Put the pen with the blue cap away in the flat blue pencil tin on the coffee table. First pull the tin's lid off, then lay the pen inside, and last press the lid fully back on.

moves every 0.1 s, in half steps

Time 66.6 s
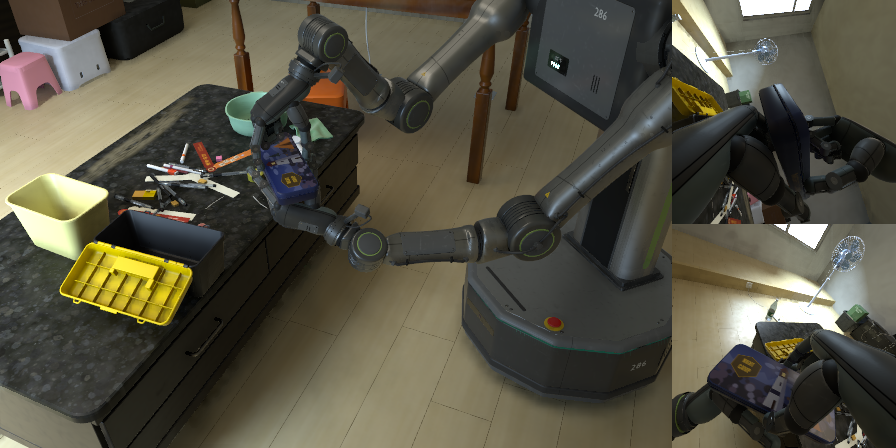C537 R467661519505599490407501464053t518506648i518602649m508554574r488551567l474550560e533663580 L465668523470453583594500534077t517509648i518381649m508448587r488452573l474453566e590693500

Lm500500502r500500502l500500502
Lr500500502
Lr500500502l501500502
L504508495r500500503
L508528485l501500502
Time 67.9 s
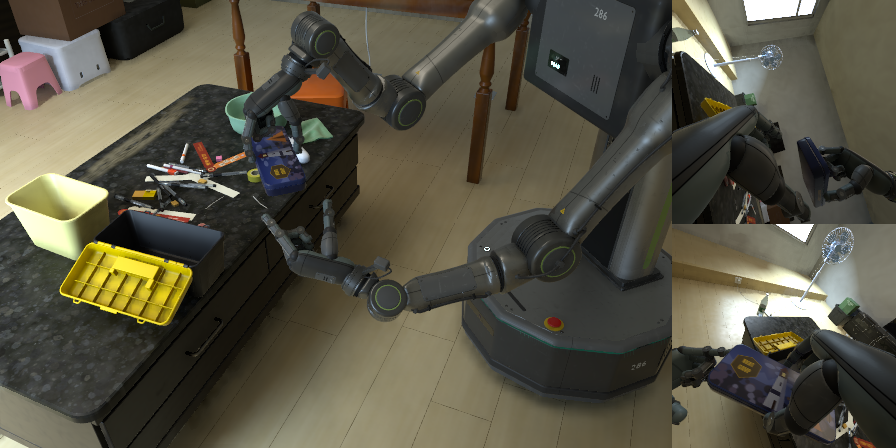C537 R460663531504599490404501472053t517506648i518602649m508554574r488551567l474550560e530665587 L474682499469453583594500535076t518509648i518381649m508448588r488452578l475453571e595695486

R445544610500524500500 L520502451
R446560607500526500500 L513500473
R450574603500526500500 L507498487
R453582599500526500500
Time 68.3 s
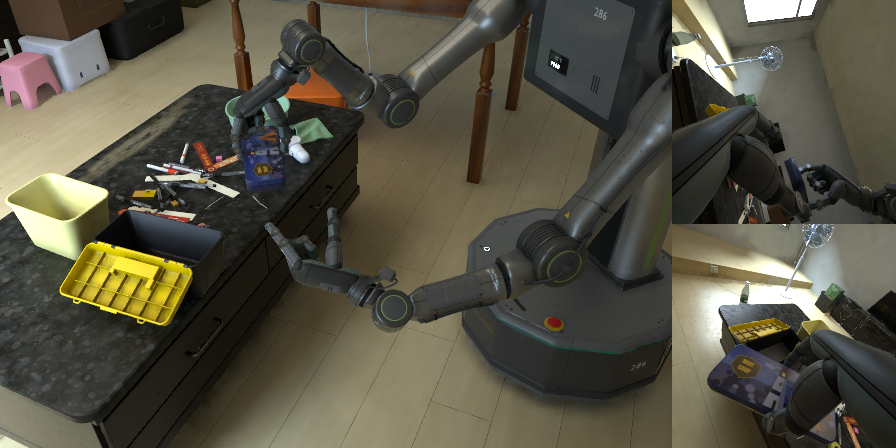C537 R452671546503599489401501484053t517506648i518602649m508554574r488551567l474550560e528670600 L476683495469453583594500534076t518509648i518381649m508448588r488452578l475453571e597695482

R453588597500528500500
R453590597500528500500
R454590594500528500500
R452588595501526502500
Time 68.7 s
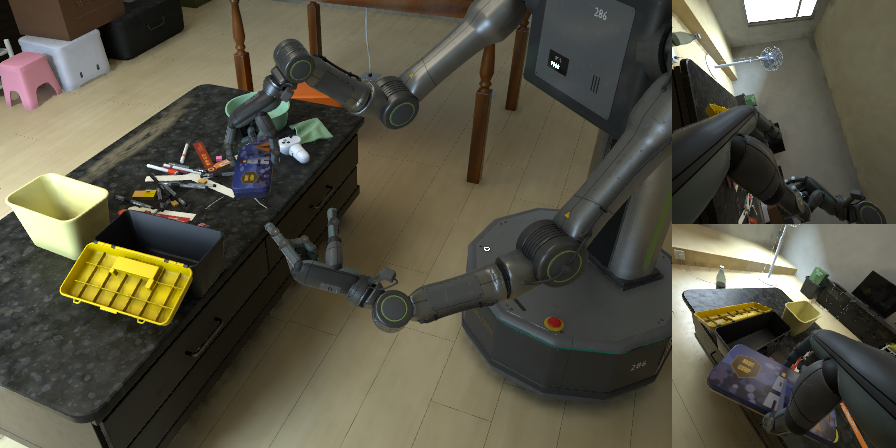C537 R443688563502599489400502501053t517506648i518602649m508554574r488551567l474550560e529676611 L476683494469453583594500534076t518509648i518381649m508448588r488452578l475453571e597695482

R454590594501526502500
R453590597501528502500
R454590594501528502500
R454588594501528502500
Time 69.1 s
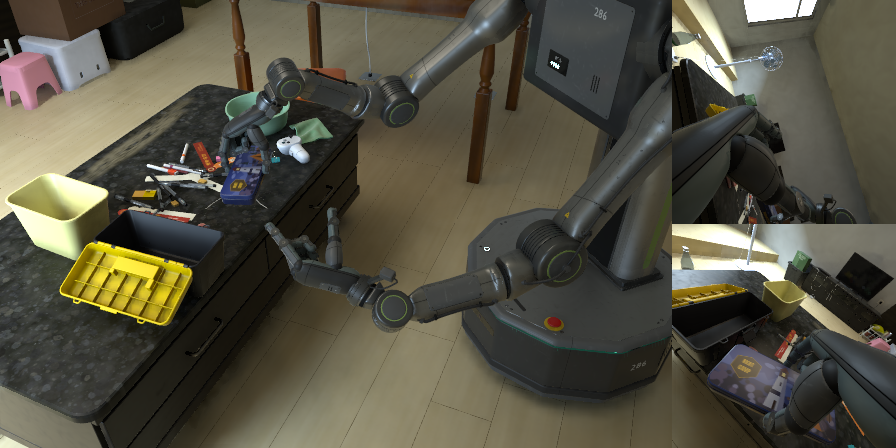C537 R435703578500599489401502516053t517506648i518602649m508554574r488551567l474550560e531680620 L476683495469453583594500534076t518509648i518381649m508448588r488452578l475453571e597695482

R455590591499528503500
R457594590499528503500
R462600579501528502500
R470604563501526502500
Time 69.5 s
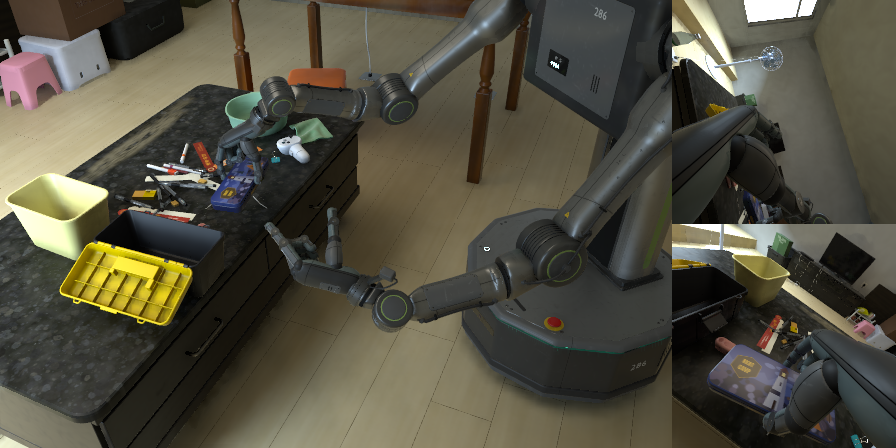C537 R428719592498599489405502531053t517506648i518602649m508554574r488551567l474550560e531681626 L476683495469453583594500534076t518509648i518381649m508448588r488452578l475453571e597695482

R480602544501524502500
R490594528501518502500
R496578513501514502500
R498558505
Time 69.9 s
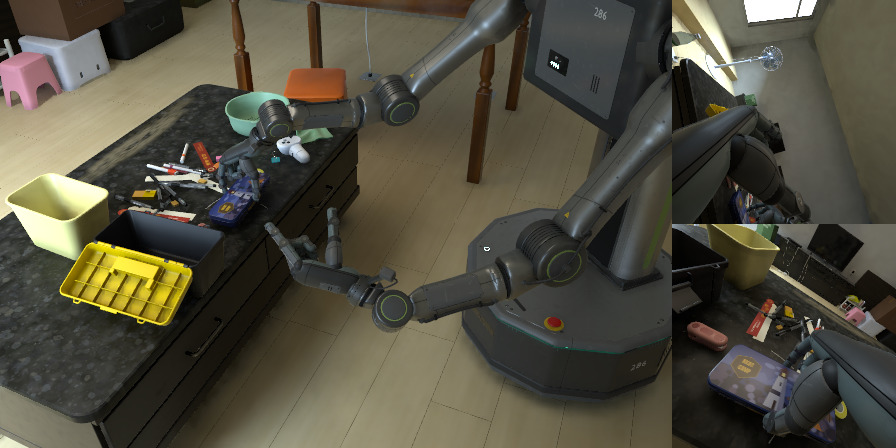C537 R426734597497599489408502540053t517506648i518602649m508554574r488551567l474550560e532682626 L476683495469453583594500534076t518509648i518381649m508448588r488452578l475453571e597695482

R500538500
R502518499
hold
hold
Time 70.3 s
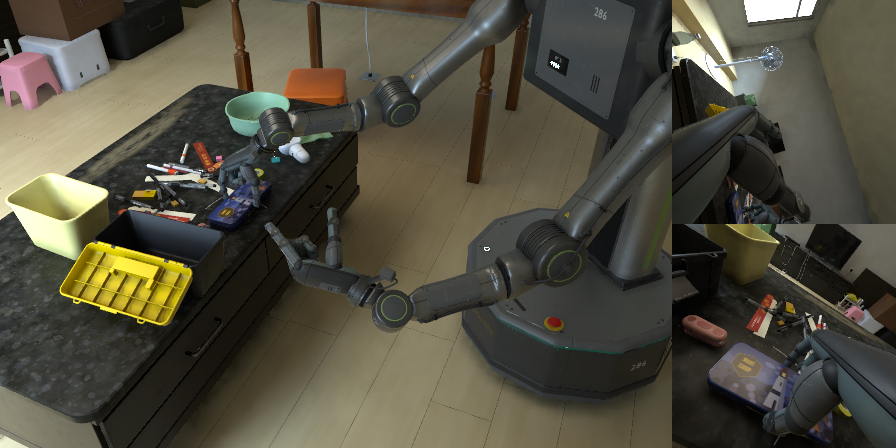C537 R425738597496599489409501541053t517506648i518602649m508554574r488551567l474550560e532683625 L476683495469453583594500534076t518509648i518381649m508448588r488452578l475453571e597695482

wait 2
Rt500511500i500489500
Rt500501500i500499500
Rt500499500i500501500
hold
Rt500499500i500501500
Rt500499500
Rt500496500i500504500
R502498499t500493500i500509500m500499506r500499502l501498504
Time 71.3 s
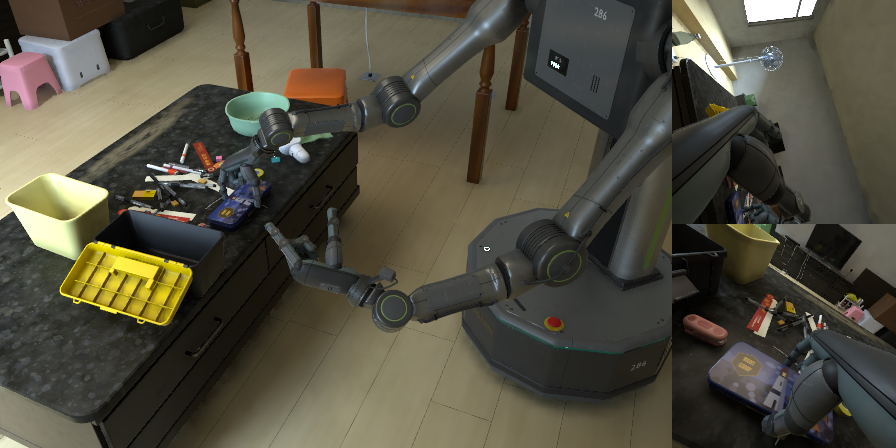C537 R426738597496599490409501541060t517502648i518606649m508554575r488551567l474550560e532683625 L476683495469453583594500534076t518509648i518381649m508448588r488452578l475453571e596695482

Rt501491500i500511500m500497509r500497508l500498504
Rt501490500i500511500m500499510r500498505l501497507
Ri500507500m500500507r500499503l500499504
Rm500501505r500500502
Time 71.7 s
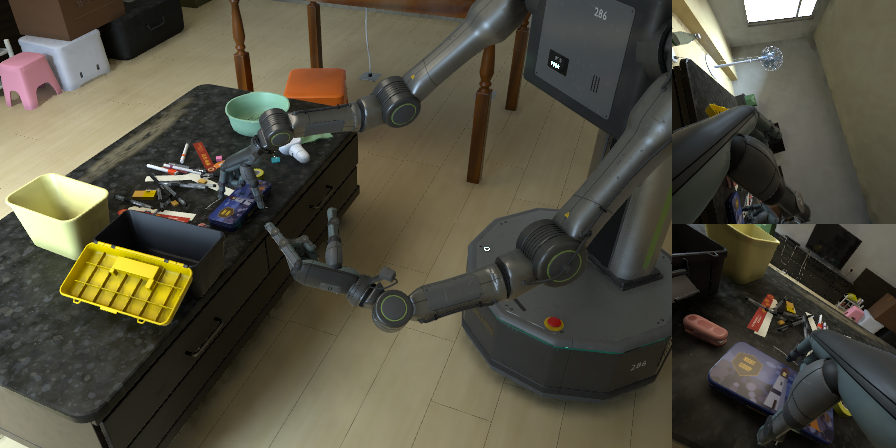C537 R426738597496599490409501541077t518491648i518620649m508552586r488549573l474547567e532683624 L476683495469453583594500534076t518509648i518381649m508448588r488452578l475453571e596695482

Ri500501500l500500502
Rr500500502
R501486502r500500502l501500502
R501464502r500500502l501500502
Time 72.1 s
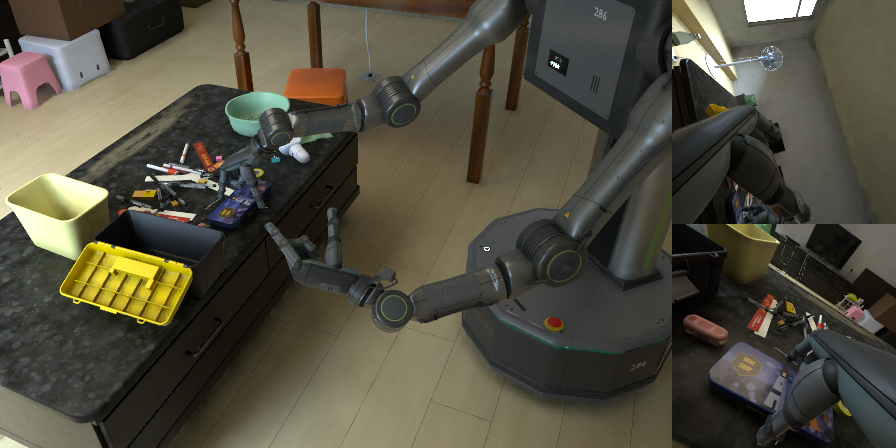C537 R426737597496599490409501541077t518491648i518619649m508552588r488548575l474547569e532683624 L476683495469453583594500534076t518509648i518381649m508448588r488452578l475453571e596695482

R504442507495500503500r500500502
R508424516486500507500r500500502l500500502
R515420528474500511500r500500502
R519422540464500517500
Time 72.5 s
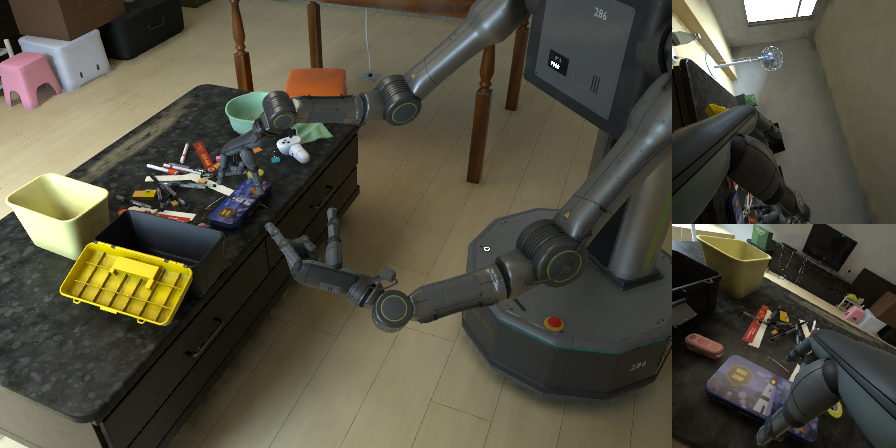C537 R426726599492598481409500541077t518491648i518619649m508552588r488548578l474547571e534684630 L476683495470453583594500534076t518509648i518381649m508448588r488452578l475453571e596695482

R522428547457500518500
R524432551454500520500
R526434550454500520500
R525434548455498521500
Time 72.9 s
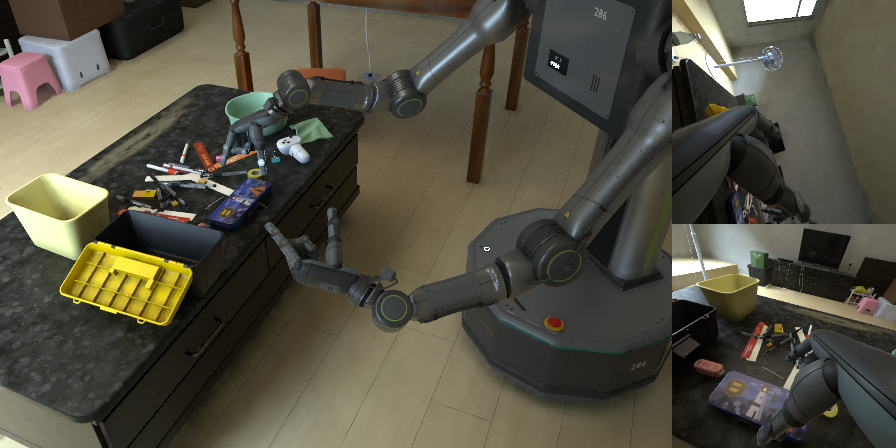C537 R429715606482589459409500541077t518491648i518619649m508552588r488548578l474547571e540689648 L476683495469453583594500534076t518509648i518381649m508448588r488452578l475453571e596695482

R524436546457498520500
R522442543458498520500
R519450535464500517500
R515460528471500513500
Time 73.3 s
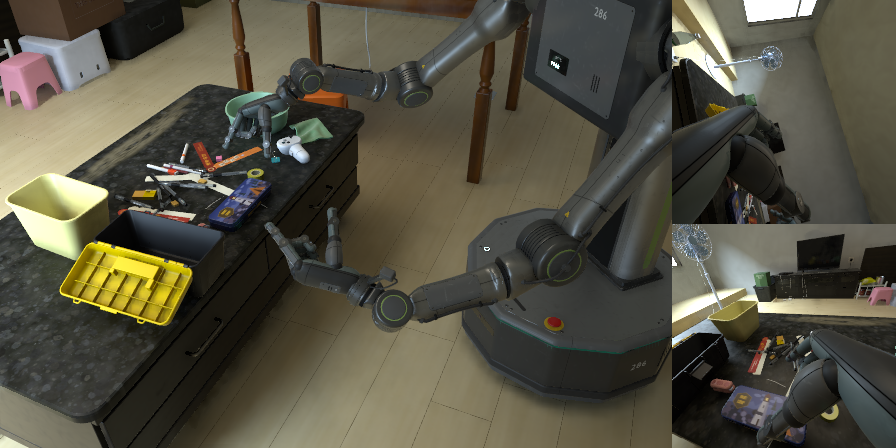C537 R432706612473576441409500541077t518491648i518619649m508552588r488548578l474547571e547689665 L476683495470453583594500534076t518509648i518381649m508448588r488452578l475453571e596695482

R510470519480500508500
R506482512487500505500
R505490504
R503494501
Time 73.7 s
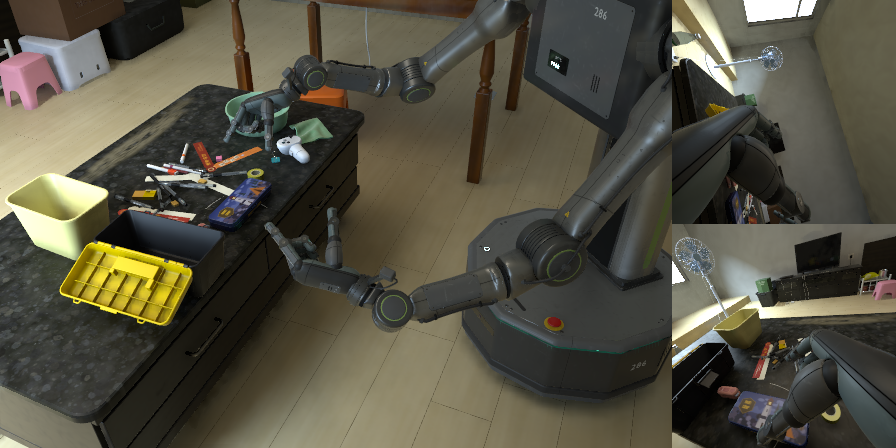C537 R433703613471571435409500541077t518491648i518619649m508552588r488548578l474547571e549689671 L476683495469453583594500534076t518509648i518381649m508448588r488452578l475453571e596695482

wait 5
R501496497
hold
hold
hold
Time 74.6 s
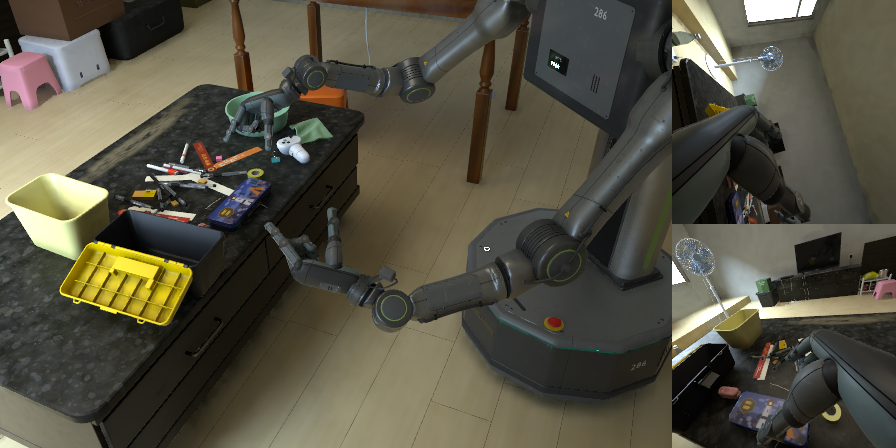C537 R433703613471570435409500541077t518491648i518619649m508552588r488548578l474547571e549689671 L476683495469453583594500534076t518509648i518381649m508448588r488452578l475453571e596695482

hold
hold
hold
hold
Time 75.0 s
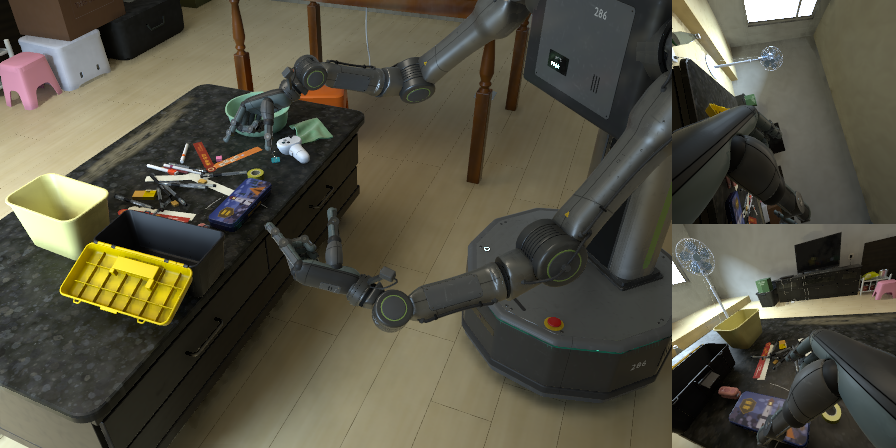C537 R433703613471570435409500541077t518491648i518619649m508552588r488548578l474547571e549689671 L476683495469453583594500534076t518509648i518381649m508448588r488452578l475453571e596695482

hold
hold
hold
hold
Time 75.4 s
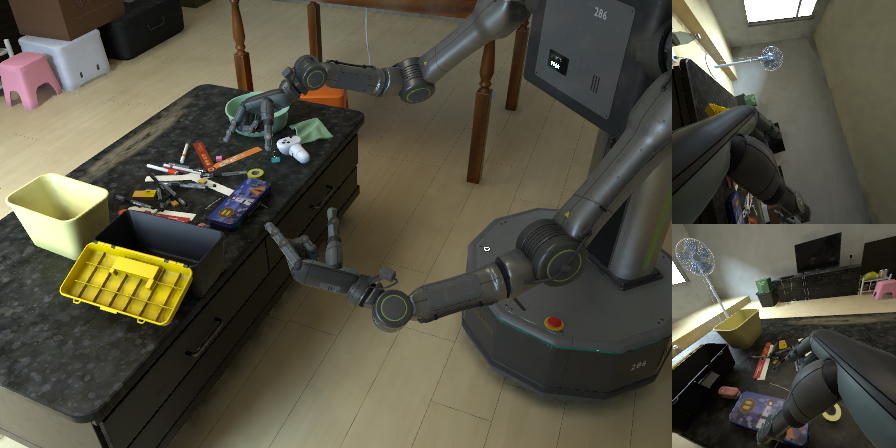C537 R433703613471570435409500541077t518491648i518619649m508552588r488548578l474547571e549689671 L476683495469453583594500534076t518509648i518381649m508448588r488452578l475453571e596695482

done
